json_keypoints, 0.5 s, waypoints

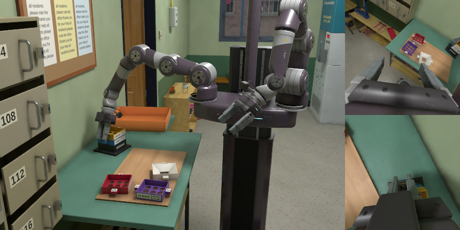R 135 -688 895, 43 -4 -90, -12 -99 -1, 24. L 336 -14 1110, 39 -64 -66, -82 -57 8, 94. Base. Camera 1483 212 1515, -89 -34 -30, -36 93 0
{"right": {"points": [82.8, -682.9, 1003.2, 137.4, -666.6, 895.4, 132.3, -710.1, 895.1]}, "left": {"points": [289.3, 62.8, 1189.8, 289.4, -46.5, 1114.4, 382.3, 19.0, 1105.7]}, "base": [0.0, 0.0, 0.000]}

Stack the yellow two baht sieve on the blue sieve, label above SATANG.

{"right": {"points": [82.6, -682.9, 1002.2, 138.2, -658.1, 894.4, 131.1, -718.3, 893.9]}, "left": {"points": [289.2, 62.8, 1189.7, 289.3, -46.6, 1114.4, 382.2, 18.8, 1105.6]}}
